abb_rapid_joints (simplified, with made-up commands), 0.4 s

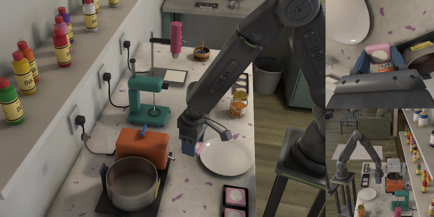R joints -20 26 127 1 28 22, 333 73 118, 0 0 -100, 3 100 0, 54. Camera 111 737 805, 34 -70 -62, -90 -44 0
MoveAbsJ [-20.4,25.7,126.7,0.6,27.7,21.7], v10, fine, tool0;
g_MoveTo 53.5;

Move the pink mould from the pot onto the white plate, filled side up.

MoveAbsJ [-9.5,23.4,140.4,-0.6,16.3,19.6], v300, fine, tool0;
g_MoveTo 50.1;
